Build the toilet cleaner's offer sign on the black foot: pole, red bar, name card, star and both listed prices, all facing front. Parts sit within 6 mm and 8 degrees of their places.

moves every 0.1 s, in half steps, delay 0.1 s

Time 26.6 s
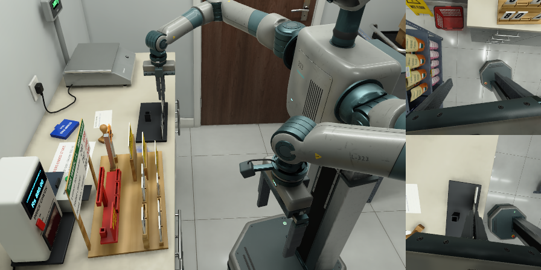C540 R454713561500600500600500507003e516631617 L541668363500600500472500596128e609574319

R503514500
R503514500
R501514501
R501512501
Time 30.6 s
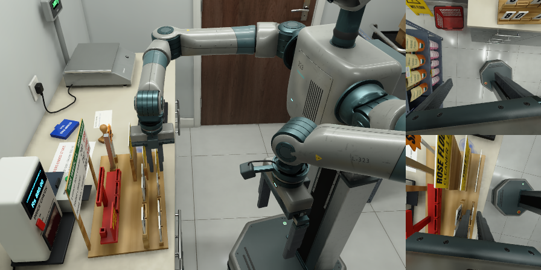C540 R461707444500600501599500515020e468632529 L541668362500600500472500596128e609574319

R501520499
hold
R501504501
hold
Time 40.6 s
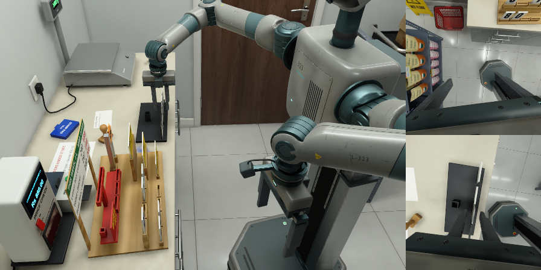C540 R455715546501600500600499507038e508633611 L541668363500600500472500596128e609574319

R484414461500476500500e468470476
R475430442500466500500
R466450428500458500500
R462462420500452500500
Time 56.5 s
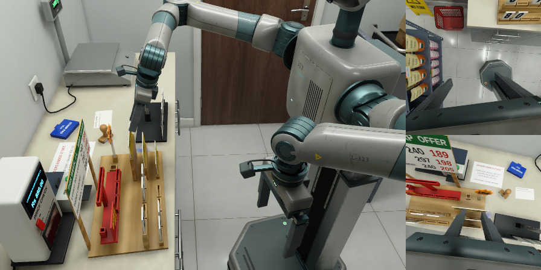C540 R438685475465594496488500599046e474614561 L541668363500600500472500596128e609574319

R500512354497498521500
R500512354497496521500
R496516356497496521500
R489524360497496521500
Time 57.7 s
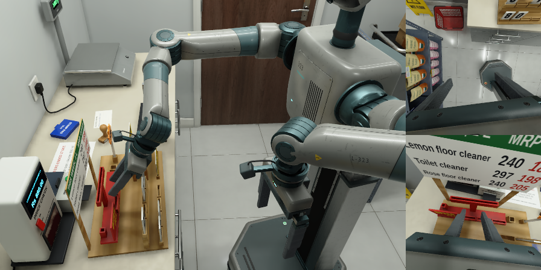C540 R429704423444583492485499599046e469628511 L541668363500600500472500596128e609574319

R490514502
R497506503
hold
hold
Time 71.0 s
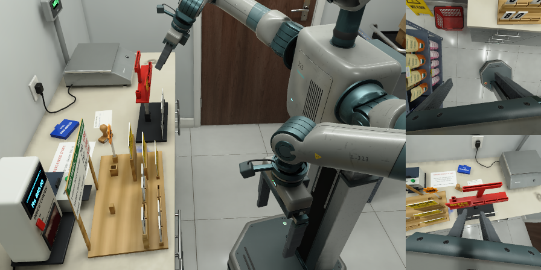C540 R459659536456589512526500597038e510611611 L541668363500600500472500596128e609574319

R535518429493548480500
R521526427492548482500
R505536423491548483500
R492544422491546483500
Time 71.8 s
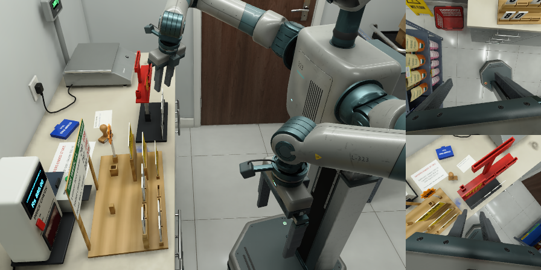C540 R461670512482596520569498572038e487604584 L541668363500600500472500596128e609574319

R462562414484546488500
R462562414484546491500
R462562414484546491500
R462560414483546492500
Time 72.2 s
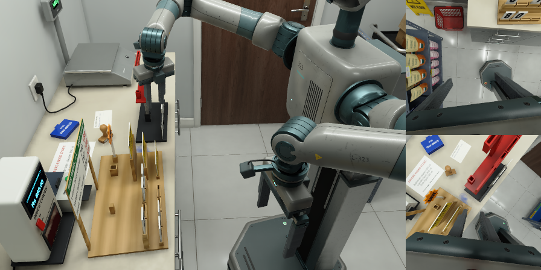C540 R455679499494599516585497552038e480609572 L541668363500600500472500596128e609574319

R459560414481546494500
R459560414481546494500
R462560420481544497500
R466560428484540496500e479538449
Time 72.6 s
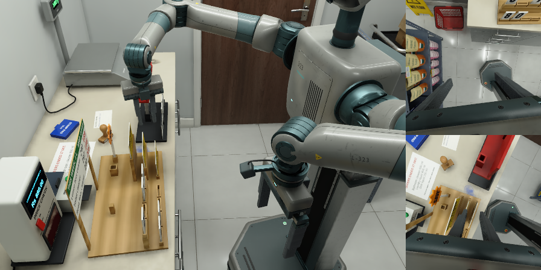C540 R449689485501600508595497530038e475615562 L541668363500600500472500596128e609574319

R475558447487528499500
R486552468492518500500
R495542485
R500530494
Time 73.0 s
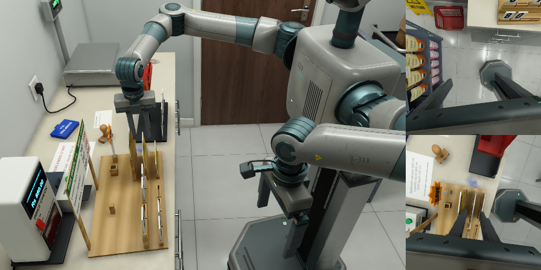C540 R445698477503600501599497515038e472621556 L541668363500600500472500596128e609574319

R500518500
R501510501
hold
hold
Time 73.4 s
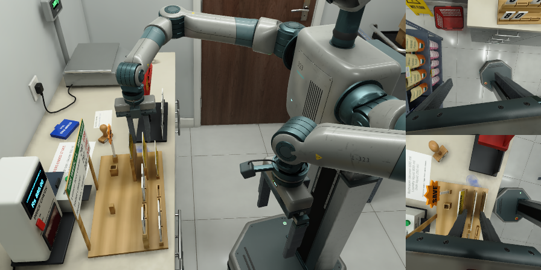C540 R445701476503600501599497514038e472623556 L541668363500600500472500596128e609574319

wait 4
R502498504
hold
hold
hold
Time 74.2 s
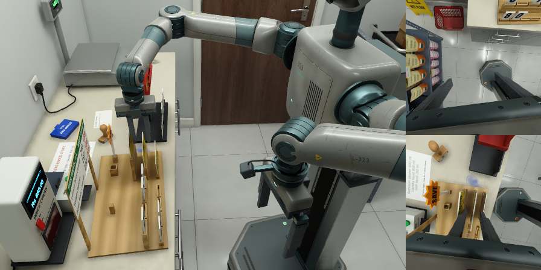C540 R445701476503600500599497514038e472623556 L541668363500600500472500596128e609574319

R504514501500500500484
R504528501
R504538501
R503538503499500499500
R503532503
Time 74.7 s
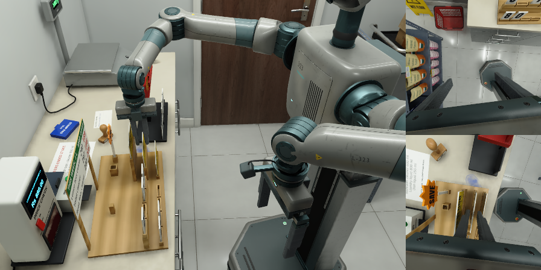C540 R445705476503600500599497514022e472625556 L541668363500600500472500596128e609574319

R503524503
R503512503500500500500
hold
hold
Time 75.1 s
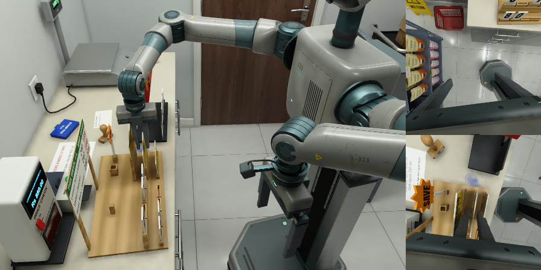C540 R445709476504600500599496514022e472628556 L541668363500600500472500596128e609574319

hold
R501500501500500500478
hold
hold
hold
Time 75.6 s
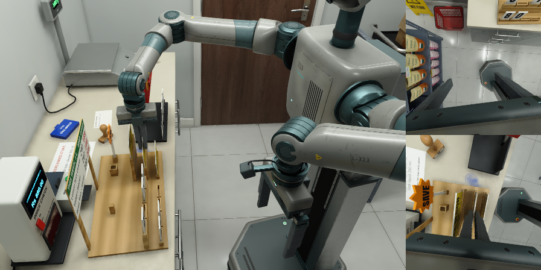C540 R446709476504600500599496514002e472628555 L541668363500600500472500596128e609574319

R501486501
R501462501
R501434501
R501410501
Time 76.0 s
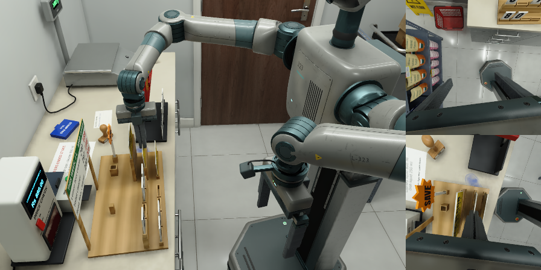C540 R445707476504600500599496514002e472627555 L541668363500600500472500596128e609574319

R503398503
R504390501e503444497
R503390503e504440496
R501388501
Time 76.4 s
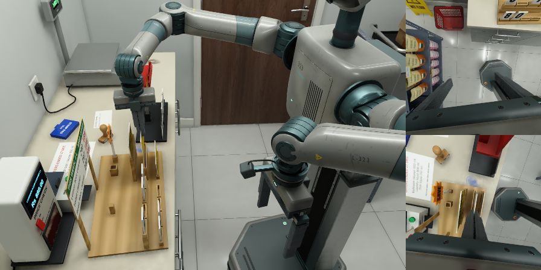C540 R446692476503600500599497514002e472620556 L541668363500600500472500596128e609574319

R501388501
R501388501
R502386507
R502386513
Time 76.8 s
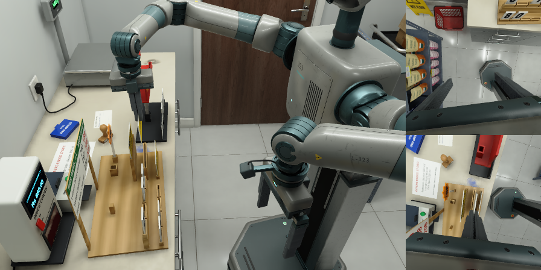C540 R445675476503600500599497514002e473611556 L541668363500600500472500596128e609574319

R498384526
R498386541
R494390560501502501500e524448530
R494400581e529454545
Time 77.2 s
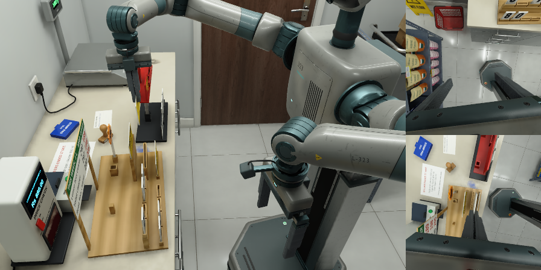C540 R445657480503600500599497514002e475603557 L541668363500600500472500596128e609574319

R491414602501504501500e534464561
R487430621
R484446637500504503500e545480584
R483460647500504503500e552482591
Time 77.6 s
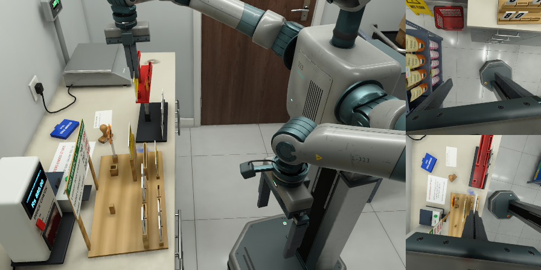C540 R443644495503600500599497513002e480596566 L541668363500600500472500596128e609574319

R484470651500506503500e555488591
R484474654e552500585
R484476654501506501500e552506580
R483478655503504503500e554498574
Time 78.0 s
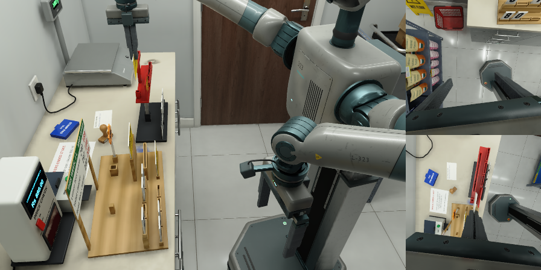C540 R439639518501600500599499510002e488595581 L541668363500600500472500596128e609574319

R484480648503504503500e553494564
R485484638503504503500
R488498611
R494516575
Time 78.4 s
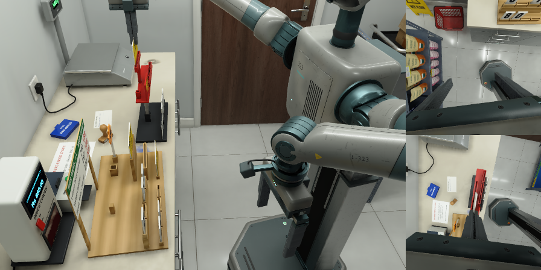C540 R436637540500600501600500508002e496594592 L541668363500600500472500596128e609574319

R496528543501502501500
R499528518
R502520507
hold
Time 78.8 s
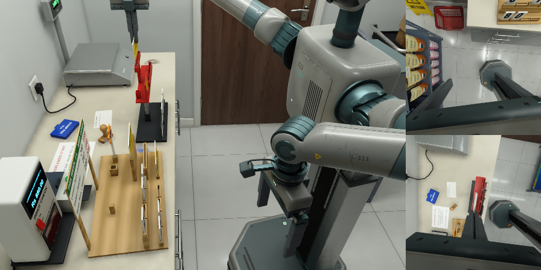C540 R435641548500600501600500507002e499597597 L541668363500600500472500596128e609574319

hold
hold
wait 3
R503498497
hold
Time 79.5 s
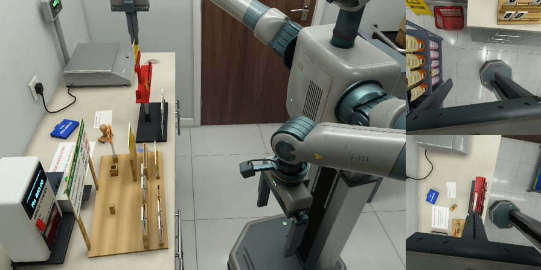C540 R435642548500600501600500507002e500598597 L541668363500600500472500596128e609574319

hold
hold
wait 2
R504502498
R504504498
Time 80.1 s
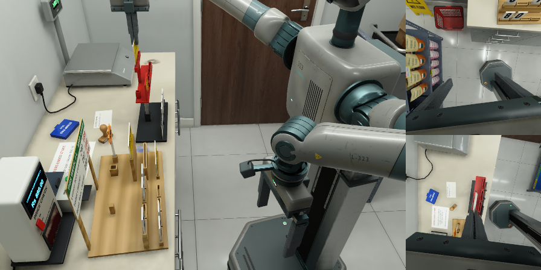C540 R435642547500600501600500507002e499598597 L541668363500600500472500596128e609574319

R504508498
R503510500
R503512500
R503514500
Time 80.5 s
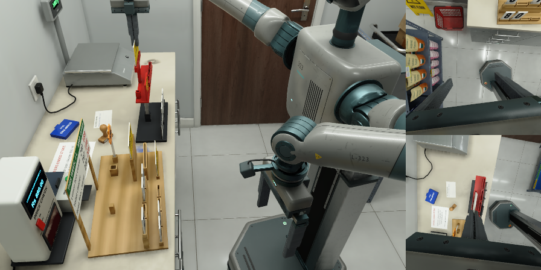C540 R435643547500600501600500507002e499599597 L541668363500600500472500596128e609574319

R503514500
R503514500
R503514500
R503514500
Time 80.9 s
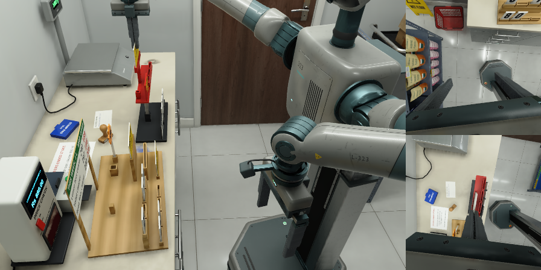C540 R435646547500600501600500507002e499600598 L541668363500600500472500596128e609574319

R503514500
R503512500
R503508500
hold
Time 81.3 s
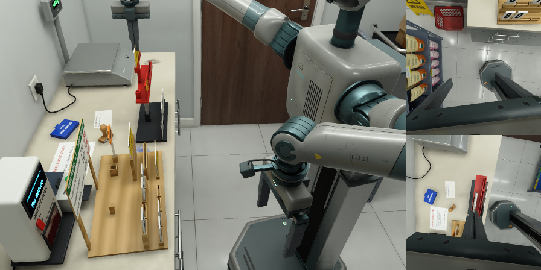C540 R435648547500600501600500507002e499601598 L541668363500600500472500596128e609574319

hold
hold
R503498500499498499522
hold
hold
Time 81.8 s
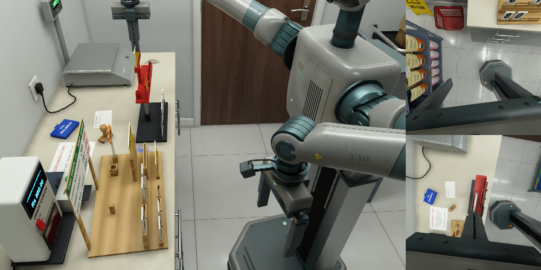C540 R435648547500600501600500507016e499601598 L541668363500600500472500596128e609574319

hold
R503490500
R503470500
R503444497
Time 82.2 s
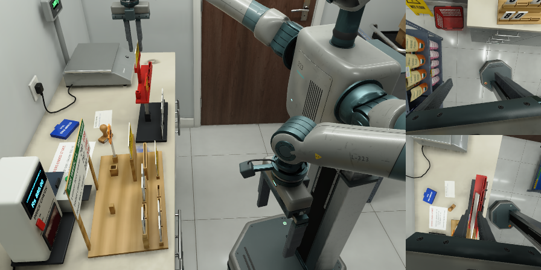C540 R435648547500600501600500508024e499601598 L541668363500600500472500596128e609574319

R499420489e492458473
R494418471
R483440438
R475476409500498500500
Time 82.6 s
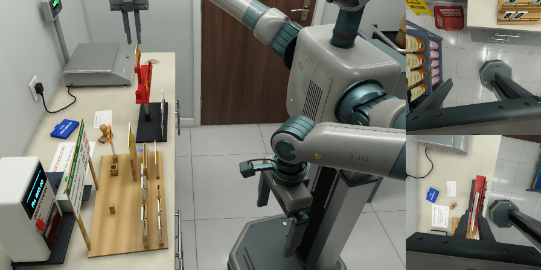C540 R434639546500600500600500508024e499596596 L541668363500600500472500596128e609574319

R467514388499496501500
R463544380499494501500
R462560379
R463566377499496501500
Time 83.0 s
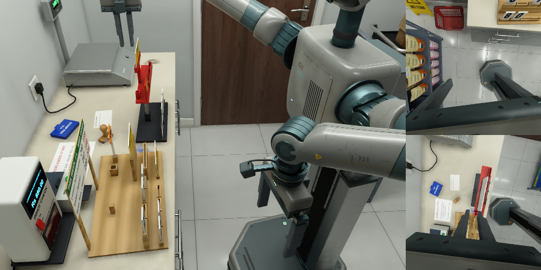C540 R430638531500600500600500509024e491593585 L541668363500600500472500596128e609574319

R463568377499496501500
R463570377e443514402
R463570377499496501500
R463574380499496501500
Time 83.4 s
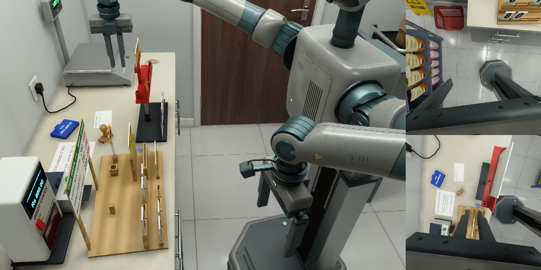C540 R424648512500600500599500511024e483596572 L541668363500600500472500596128e609574319

R465580387499494501500
R468592395
R473606411499496501500
R480614430
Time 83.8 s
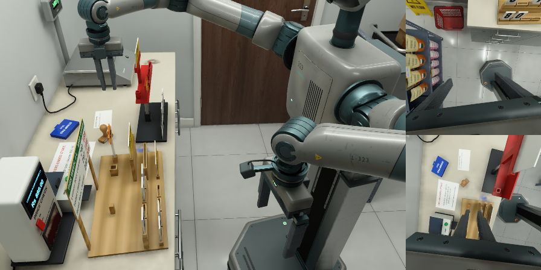C540 R419661493500600500599500514024e476600556 L541668363500600500472500596128e609574319

R486614452
R492602471
R497582486
R500562494
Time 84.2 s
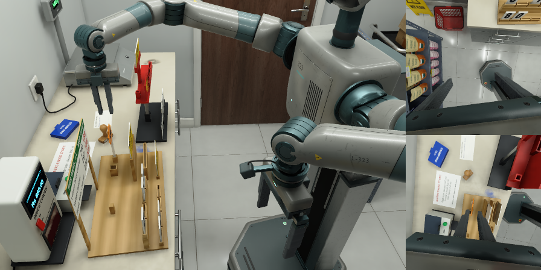C540 R416678484500600500599500515024e472609548 L541668363500600500472500596128e609574319

R500540500
R503526503
hold
hold
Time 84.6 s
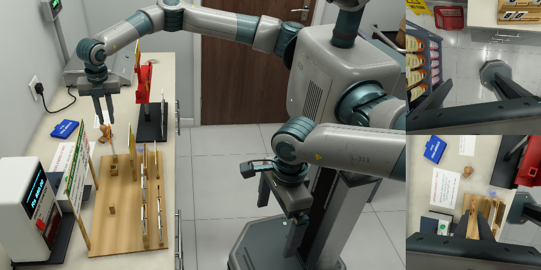C540 R415686483500600500599500515024e471613548 L541668363500600500472500596128e609574319

hold
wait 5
R502498504
hold
hold
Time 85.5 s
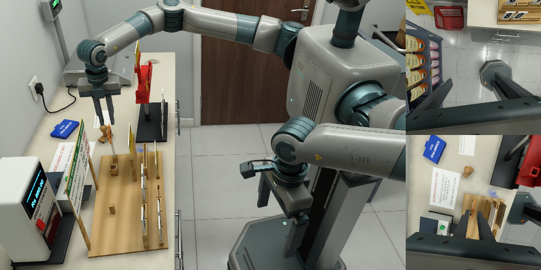C540 R415687483500600500599500515024e471613548 L541668363500600500472500596128e609574319

hold
R501512501
R501528501
R501544501
R501550501
